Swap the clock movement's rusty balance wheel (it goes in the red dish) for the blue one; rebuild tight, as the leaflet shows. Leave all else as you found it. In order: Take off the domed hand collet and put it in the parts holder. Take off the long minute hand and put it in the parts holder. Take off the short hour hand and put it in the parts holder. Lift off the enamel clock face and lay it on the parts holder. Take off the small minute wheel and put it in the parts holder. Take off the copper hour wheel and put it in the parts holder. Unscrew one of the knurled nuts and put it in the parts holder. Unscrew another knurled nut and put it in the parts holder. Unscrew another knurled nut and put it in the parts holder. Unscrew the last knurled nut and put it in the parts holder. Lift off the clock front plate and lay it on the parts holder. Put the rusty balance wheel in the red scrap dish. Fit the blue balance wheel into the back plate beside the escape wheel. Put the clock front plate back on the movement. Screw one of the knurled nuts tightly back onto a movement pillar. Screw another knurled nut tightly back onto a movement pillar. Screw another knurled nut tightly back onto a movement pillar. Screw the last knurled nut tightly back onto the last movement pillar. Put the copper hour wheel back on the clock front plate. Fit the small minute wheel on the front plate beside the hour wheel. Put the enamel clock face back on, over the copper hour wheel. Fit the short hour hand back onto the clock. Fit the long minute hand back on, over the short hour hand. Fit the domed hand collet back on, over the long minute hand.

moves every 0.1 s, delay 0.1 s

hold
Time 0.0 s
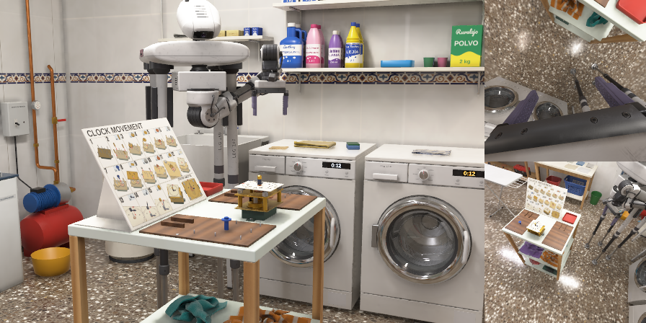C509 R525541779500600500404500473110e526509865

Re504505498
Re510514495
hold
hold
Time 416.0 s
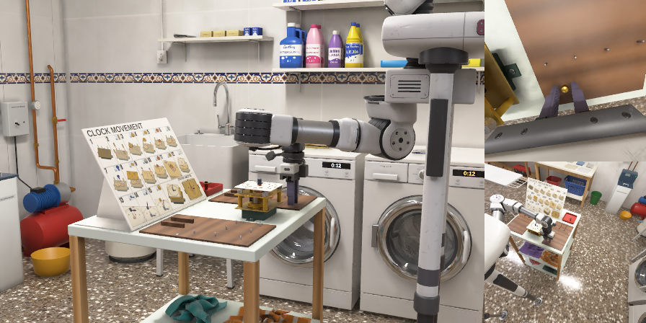C509 R541601667501600501540499592024e509534582

R499500500500499500476
hold
R500500500500500500500
hold
hold
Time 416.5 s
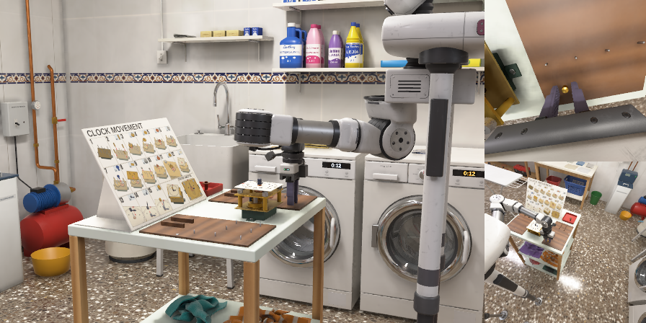C509 R541601667501600501540499592012e509534582

hold
hold
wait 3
R500496500
R500491499
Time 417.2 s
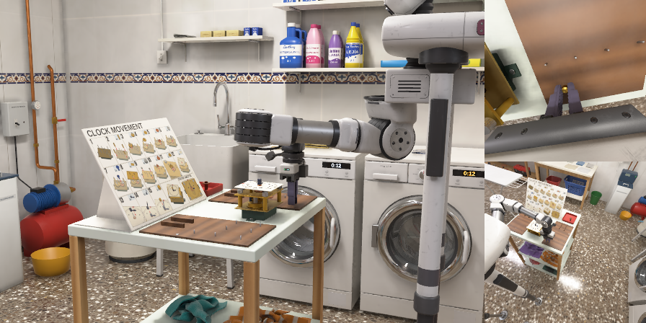C509 R541600667501600501540499592012e509533582

R498482497
R494472494
R485461485
R475454474
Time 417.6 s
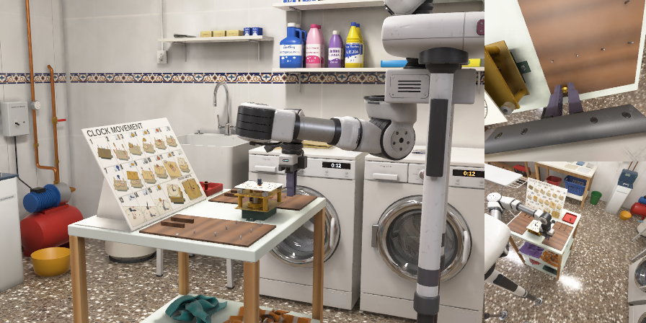C509 R538590664500600501540499592012e511528577

R466453465
R462459461
R461472460
R463485461
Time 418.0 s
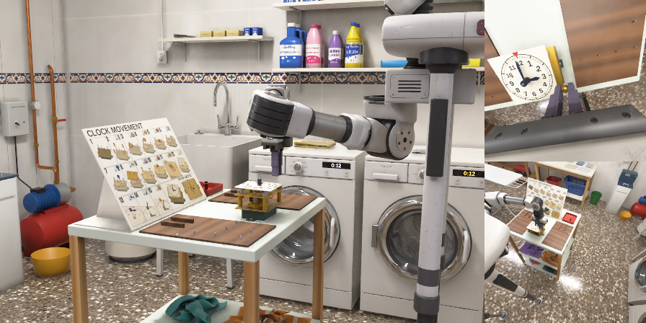C509 R524573649500600501540499592012e520524558

R471495469
R480500479
R489503490
R495503496
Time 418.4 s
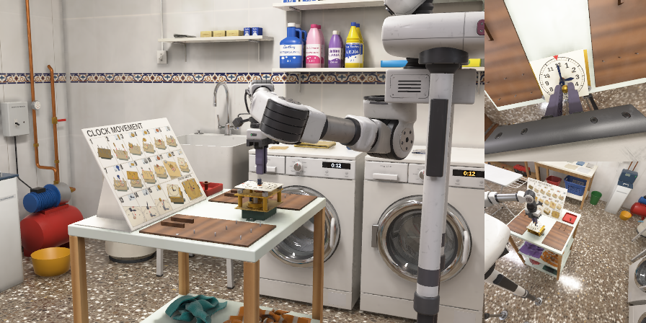C509 R515572639500600501540499592012e525526550

R499502499
R500501500
hold
hold
hold
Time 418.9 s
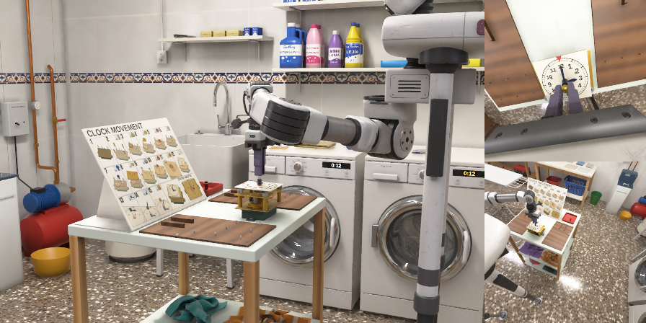C509 R515573639500600500540499592012e525527550

R500502500
R500504500
R500504500
R500503500
R500503500
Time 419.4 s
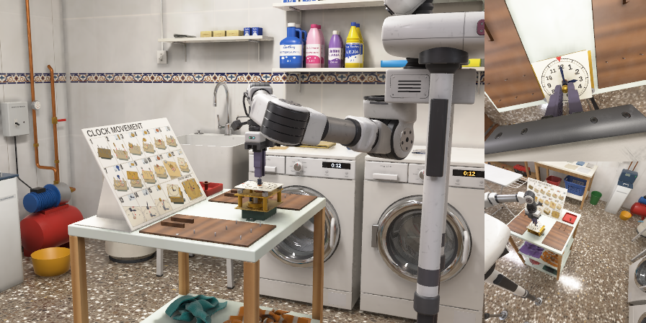C509 R515574639500600501540499592012e525527550

R500503500
hold
R500501500
hold
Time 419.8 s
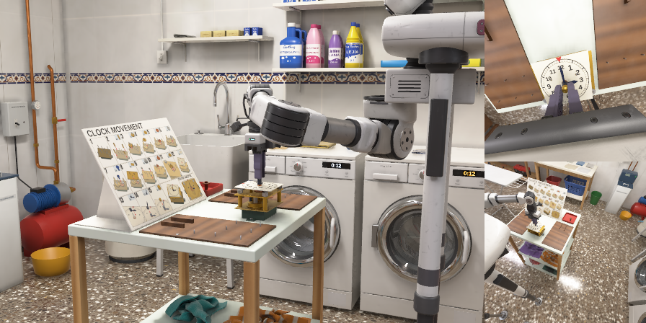C509 R515575639500600501540499592012e525528550

hold
hold
R500501500
hold
R500501500500500500510
R500501500500500500506
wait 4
R500499500
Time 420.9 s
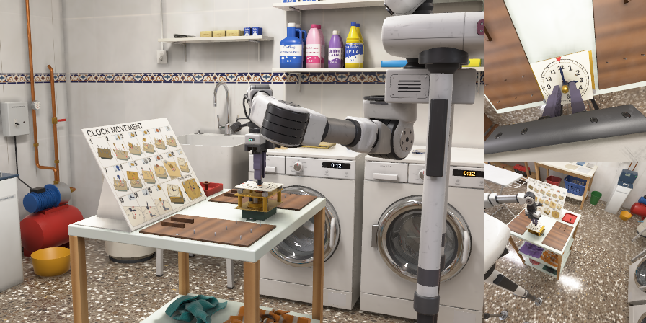C509 R515575639500600501540499592018e525528550

R500495500
R500491500
R500492500
R500495500
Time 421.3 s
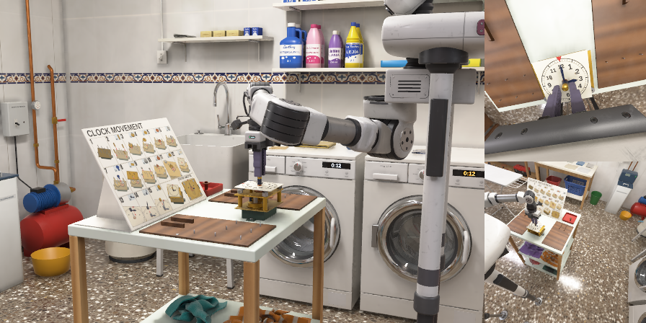C509 R515573639500600501540499592018e525527550

R500498500
hold
hold
R500500500500500500482
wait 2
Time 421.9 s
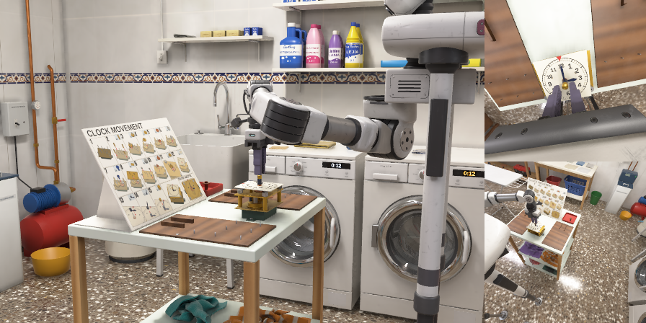C509 R515572639500600501540499592018e525526550

hold
hold
hold
R500501500
R500503500
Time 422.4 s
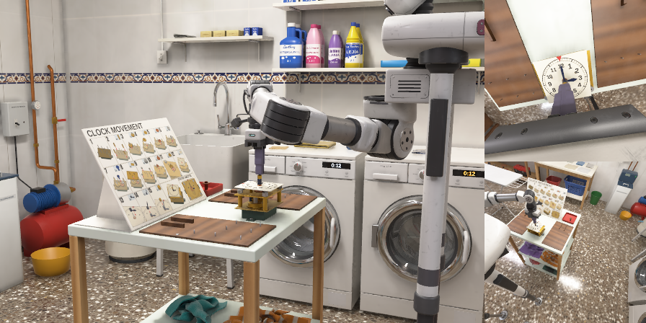C509 R515572639500600501540499592000e525526550

R500505500
R500506500
R500507500
R500509500
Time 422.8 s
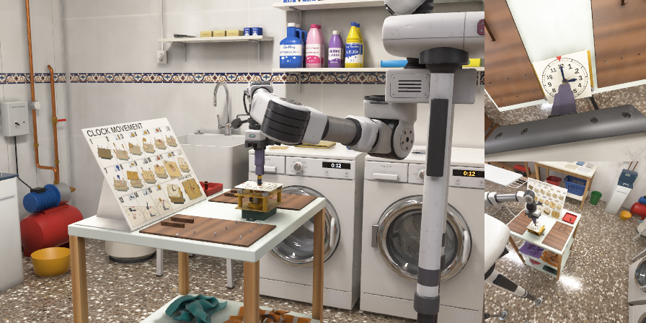C509 R515573639500600501540499592000e525527550

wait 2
R500507500
R500504500
R500501500
R500499500
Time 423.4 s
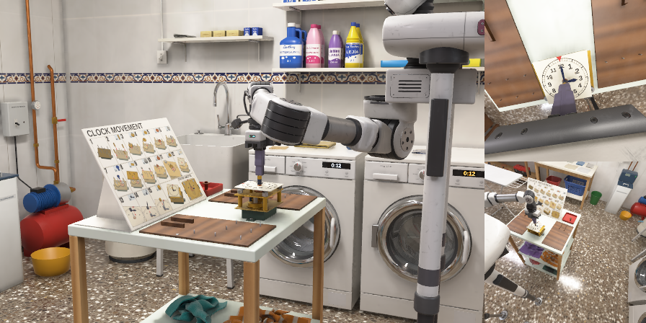C509 R515573639500600501540500592000e525527550

R500497500
hold
hold
hold
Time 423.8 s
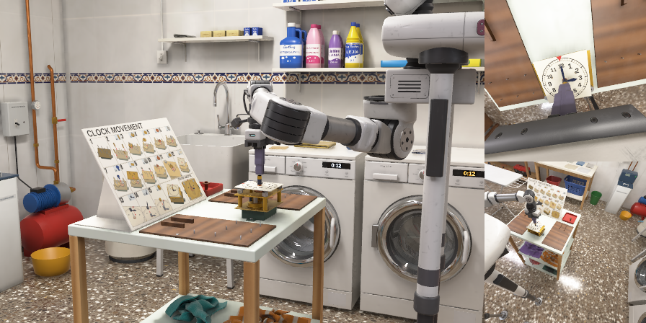C509 R515572639500600501540499592000e525526550

R500495500
R502488500500500500540
R507473497500500500540
R513461494500500500540e514467495
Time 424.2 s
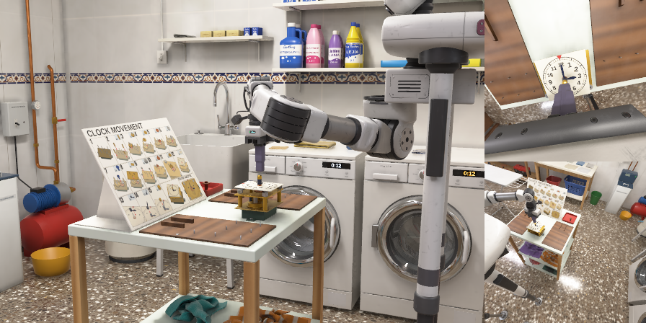C509 R516567638500600501540500592000e526524550

R520456490500500500540e521461490
R526461488500500500540
R529475487500500499531
R528489488
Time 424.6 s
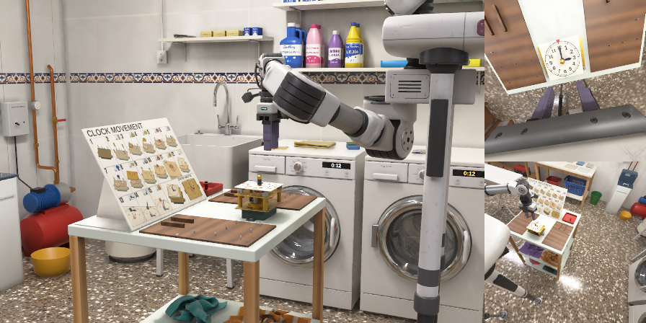C509 R525552634500600501540500592058e534512546

R523497490
R516500493
R509502496
R504504498
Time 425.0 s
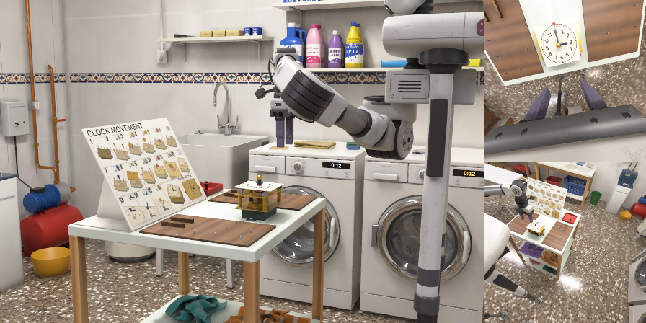C509 R533552631500600500540500592060e537513543

hold
hold
hold
hold
